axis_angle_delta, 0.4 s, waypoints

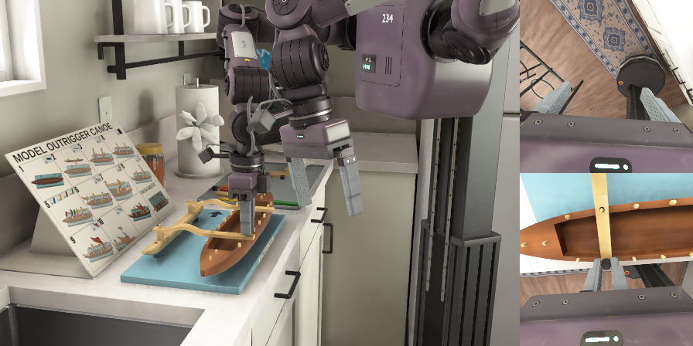R 444 34 90, 0 0 -100, -55 -83 0, 14. L 426 350 233, -18 12 -98, 19 -97 -16, 110. Base. Camera 803 1086 487, -33 -91 -25, -94 34 0

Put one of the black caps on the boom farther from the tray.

right position: 0.0 0.0 -0.4; rotation: -0.18 -0.39 -0.90 0.9; gripper: 2.4
left position: 0.0 0.1 0.0; rotation: -0.05 0.38 -0.92 0.4
base: 0.0 0.0 0.0
